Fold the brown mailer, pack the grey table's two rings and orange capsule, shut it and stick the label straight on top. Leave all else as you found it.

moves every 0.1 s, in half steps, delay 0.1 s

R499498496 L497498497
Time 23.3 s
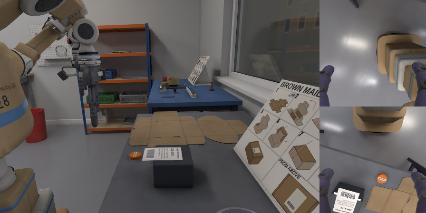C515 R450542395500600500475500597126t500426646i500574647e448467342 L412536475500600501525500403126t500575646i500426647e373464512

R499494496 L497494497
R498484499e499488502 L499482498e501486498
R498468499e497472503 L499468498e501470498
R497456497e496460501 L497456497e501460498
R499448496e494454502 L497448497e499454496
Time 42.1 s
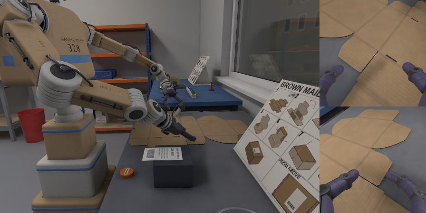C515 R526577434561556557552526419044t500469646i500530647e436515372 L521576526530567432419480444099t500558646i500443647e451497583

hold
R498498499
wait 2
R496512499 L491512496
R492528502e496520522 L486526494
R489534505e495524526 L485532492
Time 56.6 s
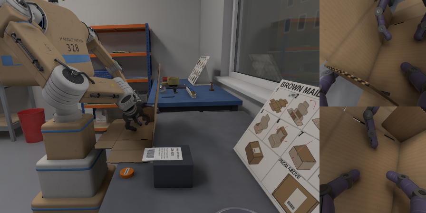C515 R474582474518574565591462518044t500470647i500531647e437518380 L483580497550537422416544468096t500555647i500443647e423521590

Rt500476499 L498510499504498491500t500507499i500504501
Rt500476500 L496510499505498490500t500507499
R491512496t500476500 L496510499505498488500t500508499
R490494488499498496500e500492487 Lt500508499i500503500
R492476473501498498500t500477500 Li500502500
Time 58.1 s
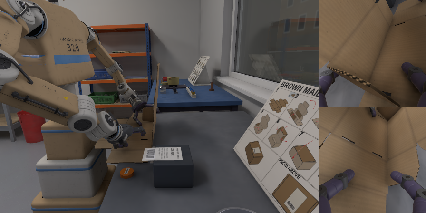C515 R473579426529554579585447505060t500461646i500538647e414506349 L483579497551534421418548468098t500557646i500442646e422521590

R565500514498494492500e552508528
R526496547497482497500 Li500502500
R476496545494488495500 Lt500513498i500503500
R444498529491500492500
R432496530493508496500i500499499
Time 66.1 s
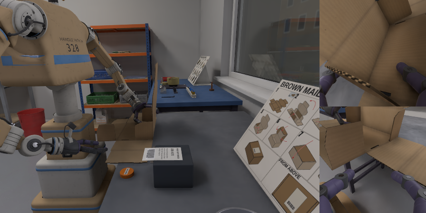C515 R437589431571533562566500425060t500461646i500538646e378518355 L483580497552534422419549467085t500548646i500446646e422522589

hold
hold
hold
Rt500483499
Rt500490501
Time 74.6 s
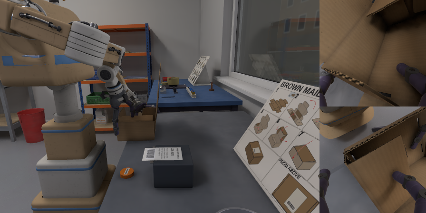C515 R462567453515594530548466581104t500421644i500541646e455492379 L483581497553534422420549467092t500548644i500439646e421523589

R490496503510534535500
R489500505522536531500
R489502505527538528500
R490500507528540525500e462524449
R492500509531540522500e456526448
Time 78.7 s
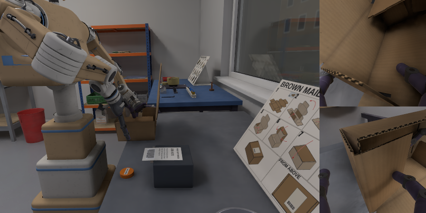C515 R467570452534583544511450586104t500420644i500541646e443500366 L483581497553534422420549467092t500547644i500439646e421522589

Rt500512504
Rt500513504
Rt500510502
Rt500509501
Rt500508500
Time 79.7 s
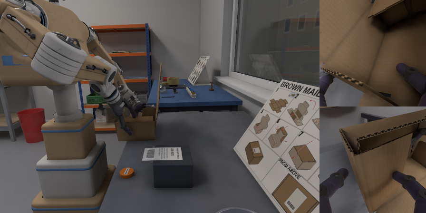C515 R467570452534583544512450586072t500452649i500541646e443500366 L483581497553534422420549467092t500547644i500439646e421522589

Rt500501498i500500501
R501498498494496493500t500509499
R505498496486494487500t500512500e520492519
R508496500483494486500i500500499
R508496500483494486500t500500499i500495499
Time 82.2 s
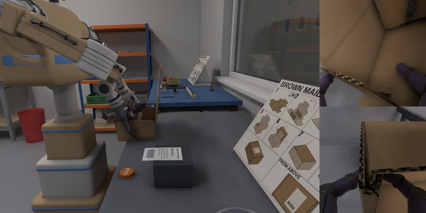C515 R470581451541590512499487599027t500479645i500522645e455502393 L483581497553534422420549467092t500547644i500439646e421522589

R498496501t500512496i500487496
R499498496t500515495i500482494
R498498494502500499500t500517494i500480493
R498496494504500499500t500517494i500482493
R498494494t500517494i500482493
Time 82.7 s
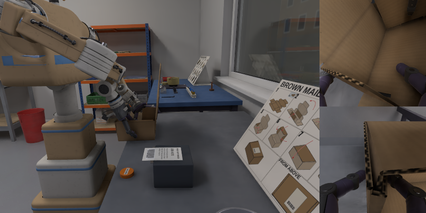C515 R470582450541590512499487599018t500483644i500517644e455502391 L483581497553534422419549467092t500547643i500439646e421522589

R498494494t500516494i500481493
R499494496502500501500t500511496i500485495
R498494494t500508497i500488496
R498496492506500500500
R497496490512500499500i500486494
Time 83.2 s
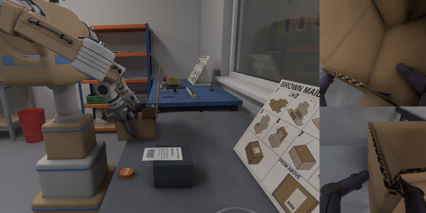C515 R470581449540590514499485599013t500488644i500517645e454501388 L483581497553534422419549467092t500547643i500439646e421522589

R497494490514500498500t500510496i500481492
R497494490514500498500t500512494i500477489
R498494492514500498500t500514493i500473486
R498494494514502498500t500516492i500470484
R498492494512502499500t500517491i500468482
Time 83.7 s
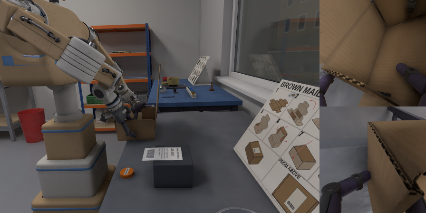C515 R470581448541588524499474597010t500490643i500517645e449502377 L483581497553534422419549467091t500547644i500439646e421523589

Rt500519490i500465480
R499498496496500499500t500519490i500463479e511492509
R498500501485500500500
R501502502480500502500i500463478
R499504502478500502500
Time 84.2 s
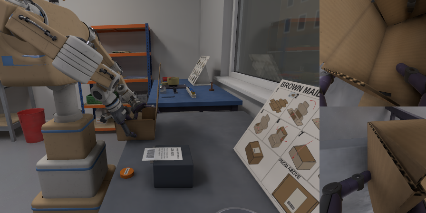C515 R470581448542588524499474597009t500491643i500516646e450501377 L483581497553534422419549467091t500547643i500439646e421522589

R499504502477500500500
R499504502477500500500t500518491i500468482e525498572 Lt500503500
R498506501484500501500t500520489i500466480
Rt500521489
Rt500522488i500467481 Lt500503500
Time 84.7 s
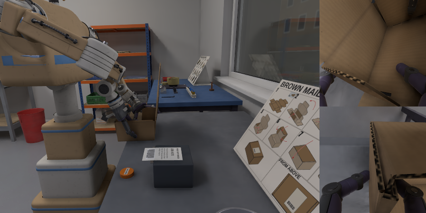C515 R470582448541591508499492600009t500489644i500515644e456501394 L483581497553534422420549467090t500547643i500440646e421523589

hold
Rt500520490i500470484
R498504499t500509496i500485494
R498504501t500499500i500500501
R499502502t500497500i500502500
Rt500496500i500504500
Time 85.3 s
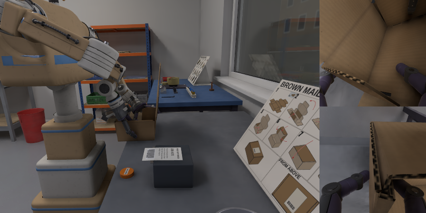C515 R470582449541591507499493600011t500488644i500516644e456501395 L483581497553534422420549467090t500546643i500440646e421523589

R498500501t500490501i500507500
R496498501502500501500t500488501i500508501
Rt500491501i500508501
R498496501i500506502
Rt500500501
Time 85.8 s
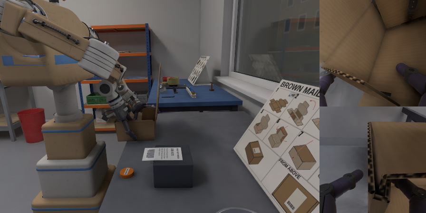C515 R470582449540591508499492600036t500475645i500527646e456501395 L483581497553534422419549467090t500547643i500440646e421523589

R498494501502500499500
R498474499510500505500i500499500
R500448494519498513500i500498500
R502434491525496520500i500496499e496450422
R501434489526494524500
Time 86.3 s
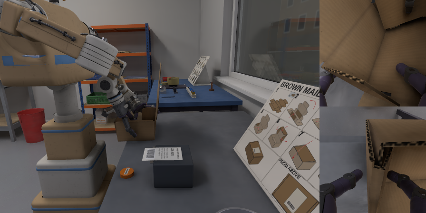C515 R470577449536592514500485599040t500475646i500532648e456498389 L483581497552534422419549467090t500547643i500440646e421523589

R500444487522494525500i500495499
R502452485521492527500i500495499
R502468479514494521500
R502484470i500497500
R499500475i500498500
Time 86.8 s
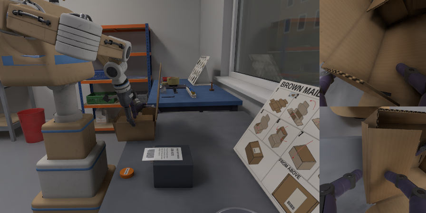C515 R471564446516593533500467594035t500475646i500527646e452488371 L483581497552534422419549467090t500546643i500440646e421522589

R497514488
R496524495
R497530497
R497530497
R496524495496500501500i500487500
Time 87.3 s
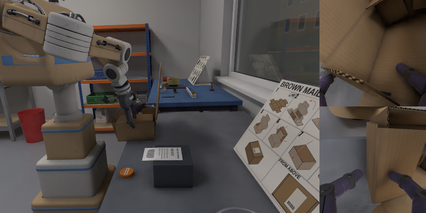C515 R471565443515592536499464593044t500475646i500536646e449489367 L483581497553534422420549467090t500546643i500440646e421522589

Ri500481499
Ri500476499
Ri500473498
Ri500470497
Ri500468496
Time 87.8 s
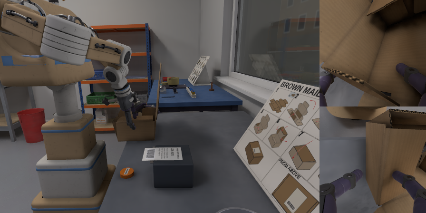C515 R471566443515592537499462593049t500475646i500541648e448490366 L483581497553534422419549467090t500546643i500440646e421523589

Ri500467494
Ri500465493
Ri500464492
Ri500464492
Ri500464491
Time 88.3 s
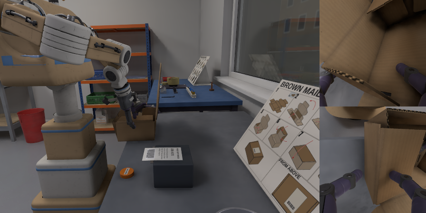C515 R471566444515591538499461592043t500475646i500535647e448490366 L483581497553534422419549467090t500546643i500440646e421523589

Ri500464491
Ri500466490
Ri500470492
Lt500504501
Ri500476495 L504494505504498501500t500494503
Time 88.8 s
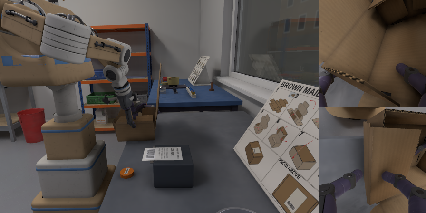C515 R471565444515591538499462592031t500475646i500522644e448490366 L483581497553534422419549467090t500546643i500440646e421523589

L514476506504492507500
Ri500478497 L517470516503484512500
Ri500482499 L508480529506476515500e497482524
Ri500487501 L489490534509480516500t500499500
R493528492i500494504 L467496530508490514500t500510500i500502501
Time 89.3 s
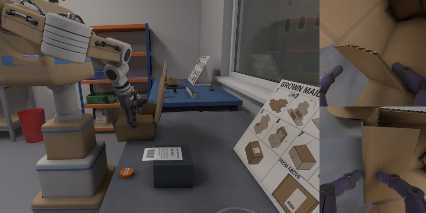C515 R471565444515592537499462593020t500475646i500512640e448489366 L486577502558542431420543458082t500540646i500441646e421519593

Ri500498505 L452498527507502510500t500498500i500521501
Ri500503507 L441498526507514508500t500481496i500542496
Ri500506508 L443498533507524508500t500471493i500549490
Ri500510509 L451494548507530508500t500472491i500543485
Ri500515510 L458494556507534508500t500514503i500484503
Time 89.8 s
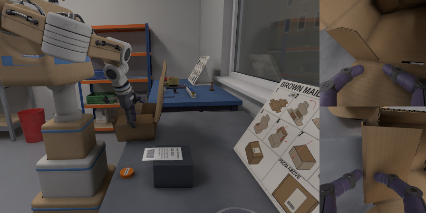C515 R471565443515592536499463593018t500475646i500510640e449489367 L472577511547552429413537469018t500520642i500485642e417512602

Ri500518511 L459494560507538508500
Ri500519510 L464494569505534509500
Ri500510506 L474494583500526508500
Ri500498501 L461496566495514510500i500496500
Ri500493500 L430500531491502511500
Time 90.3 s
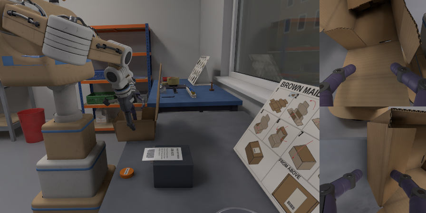C515 R471567443514592536499464593047t500475646i500539651e448490367 L462576530524557421405531494059t500538646i500463647e415497612

Ri500490499 L408506500491494511500
Ri500488498 L403506489490492509500
Ri500486497 L403504483492494507500
Ri500485497 L409500475
Ri500483497 L435500457e493512496
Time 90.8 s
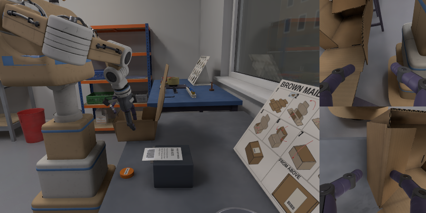C515 R471567443515592536499464593045t500475646i500537649e448490367 L438577529522553418403522488060t500538646i500462647e405494615

Ri500482496 L480504439
Ri500481496 L522500446501498504500
Ri500482496 L546490466502496508500
Ri500484496 L558484477504496507500
L560482476506498507500
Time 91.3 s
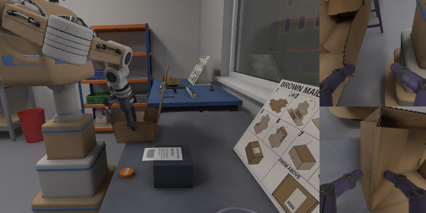C515 R471568443515592535500464593032t500475646i500524646e448490367 L440577518522554419403519487059t500538646i500463647e407499613

L552484466508498506500
Ri500496500 L544486452509500504500i500499500
Rt500501499i500498500 L531490441511500503500
Ri500499501 L516492435511500503500
Ri500500501 L499494432511500503500i500498500e546532459
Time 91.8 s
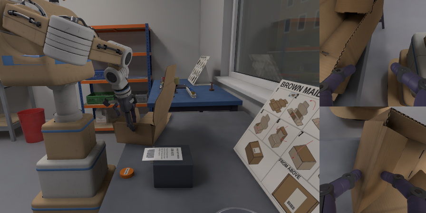C515 R471568442515593534500465594031t500473646i500521645e449490367 L451574506520561424402516487059t500538646i500463647e417504607

Ri500500501 L483498436511500503500
Rt500502500i500501501 L469502444511500503500
Ri500502501 L458506458511500501500
Rt500502500i500502501 L477502486504496501500i500501500
Ri500502501 L518494520495488497500
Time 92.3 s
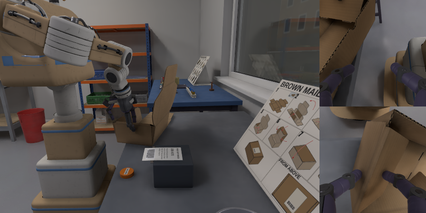C515 R471568442515593534500465594033t500474646i500524646e449491367 L445575492519569430402515488060t500538646i500461647e425513597

Ri500502501 L537492549488486495500
L532494566484486496500
Ri500501500 L526496574483496499500
L523496577480510502500
L536498565481520508500
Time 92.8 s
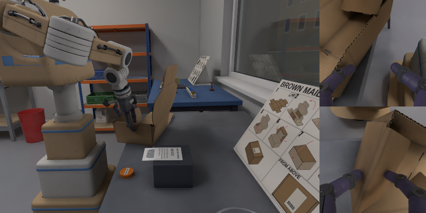C515 R471568442515593534500465594036t500475646i500527647e449491367 L453574507526560424403514479059t500538646i500462647e417507606

L560498543483524511500i500499500
L576498526484524515500e566498470
Ri500498499 L579500514484524515500e580506452
Rt500503499i500493498 L560498507489518512500
Rt500506498i500489497 L530496502
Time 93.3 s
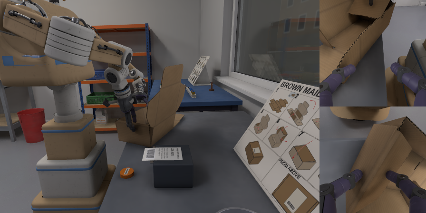C515 R471568443515593534500465594038t500475646i500530647e449491368 L470574516503548412400501498059t500538646i500463647e428503603

L504498499500502500500
Li500498500
Rt500505499 L497498497
Li500499500
L498474501506504500500
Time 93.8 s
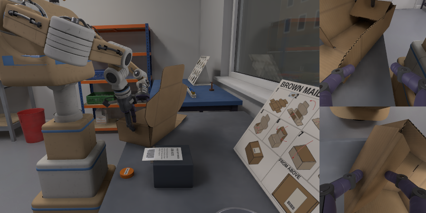C515 R471568443515593534500465594035t500476646i500528646e449491367 L472574517500547412400500500060t500538646i500462647e431503600

L499438502515508500500i500501500
L509432489521506500500
L527452465519504501500
L531484456515504500500
L523514458513502500500
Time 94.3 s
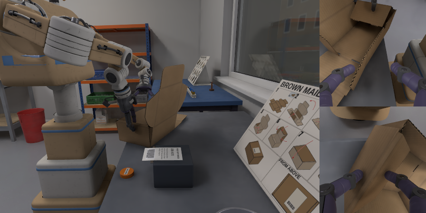C515 R471568442515593534500465594035t500476646i500528646e449491367 L476562513497558419400500504060t500538646i500462647e436496601

L510538470510500499500
L497554482508500498500
L486546494
L481520506
L474502510502496499500
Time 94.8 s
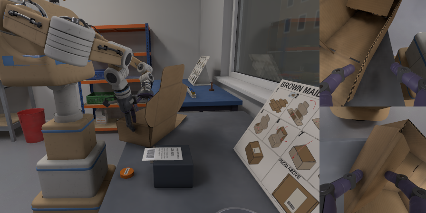C515 R471568442514593534500465594035t500476646i500528646e449491367 L476573507496564423400500505060t500538646i500462647e441501593

L466496506502494499500e481494522
L455498503500492500500
L449498503500490500500
L440498501500490500500
L437496498500488500500
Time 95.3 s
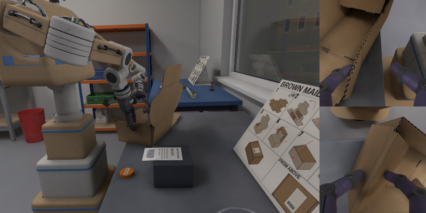C515 R471568443514593534500465594031t500478645i500525646e449491367 L466574509502565424400500498060t500538646i500462647e434500600

L436496494498488501500
Rt500503499 L437498491498488501500
Rt500502500i500496500 L438498487500488500500
Rt500501500i500498500 L439498485500488500500
Rt500499500 L447498484500490500500
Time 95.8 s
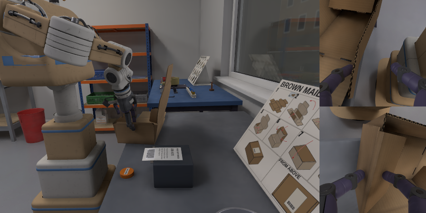C515 R471568442514593534500465594028t500479645i500524645e449491367 L450573507510564424401500486060t500538646i500461647e423502606

Rt500499500i500499500 L456498486500492500500
Ri500500501 L470498490500494500500
Rt500499501 L486498496
Ri500500501
Li500502500
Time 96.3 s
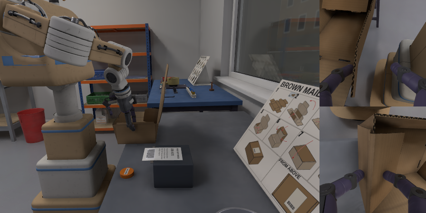C515 R471568442514593534500465594031t500477646i500525646e449491368 L442573504515565425402500481060t500538646i500461647e418505607

Rt500497500i500500501
R498502501500504492500
R497504503500510477500
R495506504501514468500i500499499
R493508504502516466500
R494512502498512473500i500498499
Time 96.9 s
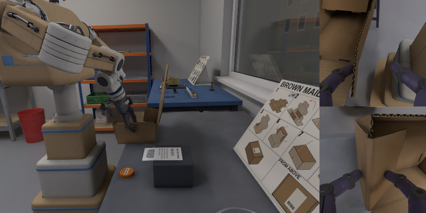C515 R471569443532589533501465594036t500474646i500527647e447494366 L442573505514564425402500481060t500538646i500462647e418505607

R494516502491508484500 Li500501499
R497520503485502492500i500496500
R499524502481500499500
R500528500480500502500t500501500i500493500 Li500501500
R499530498484500501500i500489499e522506546
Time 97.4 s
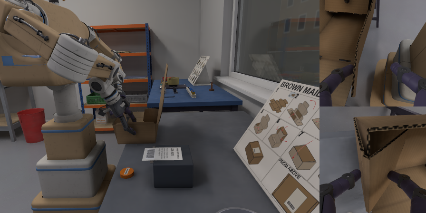C515 R471573445542588523501474596044t500473646i500533647e448500372 L442573505514564425402500481060t500538646i500462646e418505607

R499534496484500503500i500485499
R498536494484500503500t500503500i500480498
R496534495486500502500t500504499i500476497
Rt500506499i500471496
Ri500467496
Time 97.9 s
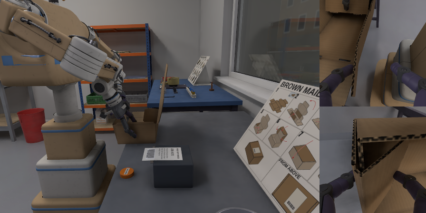C515 R471577446543589517502480598055t500470647i500542647e451501380 L442573505515564425402500481060t500538646i500462646e418505606

Rt500508499i500464495 Li500501501
Ri500461494
Rt500509498i500458492 L500502521498504494500
Rt500510498i500456491 L501508554494508487500
Rt500511498i500453489 L497512576492510481500
Rt500512498i500451488 L489512576491510478500i500500499
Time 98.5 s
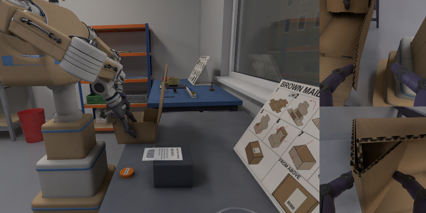C515 R471577446543589518502480598054t500470647i500541647e451501380 L442574510515562423401504484059t500538646i500463647e415502609

Rt500513497i500451487 L468514553491508478500
Rt500514497i500451486 L441516517492506479500
Rt500516496i500451485 L453514481495504485500i500499500e488518495
Ri500450484 L493508448498502492500
R498526486t500517496 L529500443498498501500
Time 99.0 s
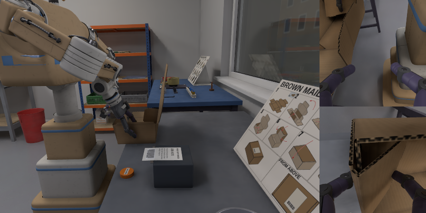C515 R471577446543589518502480598053t500469647i500540648e451501380 L433578520520554418403521490059t500538646i500463646e406499613

Rt500518496i500449483 L551490466500496506500
Rt500519495i500449482 L558486483502496508500
Rt500520495i500449481 L565482481506498507500
Rt500522494 L566480468507500504500i500494501
Rt500524494 L561478453509502502500i500492501
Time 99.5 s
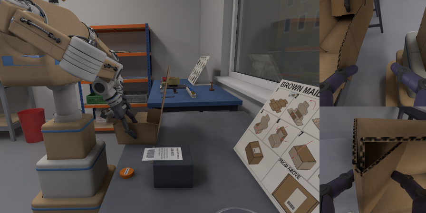C515 R472577444544589516504480598054t500467647i500538648e451501380 L445578513521556420402517487054t500538646i500468646e413503609

Rt500528493 L545482435508504500500i500492501
R487526506t500533492 L532484418508506500500i500494501
Rt500536491 L519494423511506503500e559524451
Rt500537491 L509492433511504501500
Rt500538490 L495494435511504501500i500490501
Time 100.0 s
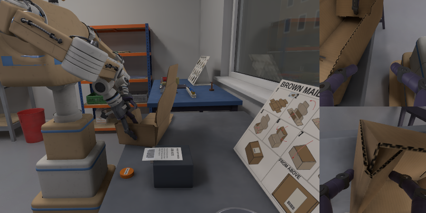C515 R472577444544589514505482598055t500463647i500535647e452501381 L454576498520562424402516487055t500538646i500467647e425509601

L479496435511502501500i500489501
Rt500538489 L470500446511502501500i500488500
L463502461509502502500i500490500
L485500490502498501500
Rt500537488 L523494520496492499500i500501500
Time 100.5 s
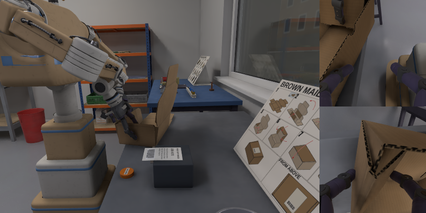C515 R472577443544589514505482598055t500465647i500537647e452501381 L449576484519568429402516489065t500538646i500457647e430516590

L544492550491486496500i500504499
L544492566486484496500i500500499
Rt500536487 L533494576482492497500
Ri500450481 L528494581482508501500i500491500e480448552
L538494572481520508500i500489500e507450531
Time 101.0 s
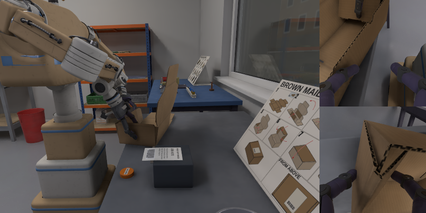C515 R472577444544589515505481598054t500468646i500539648e452501381 L455575496526562425403515479052t500538646i500469646e423511599

L560494547481524512500i500488500e534472501
L579496527481524514500i500486500e553488476
L591498517484524515500i500484501e575498451
Rt500530489 L571496508489518512500i500482501
L540494501493508506500i500481500
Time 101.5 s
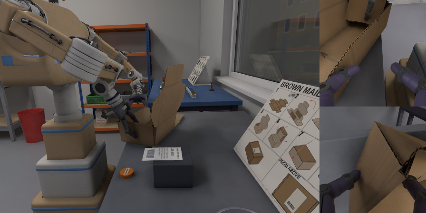C515 R472577445544589515508479598055t500473645i500545648e451502381 L469575508503549413400502498052t500538646i500470646e432505598

Li500480500
Rt500528490 Li500479499
Li500479499
R485514498t500528491 L497488505504500499500i500478499
R485506498493482504500t500527491 L478476519508500498500i500478499
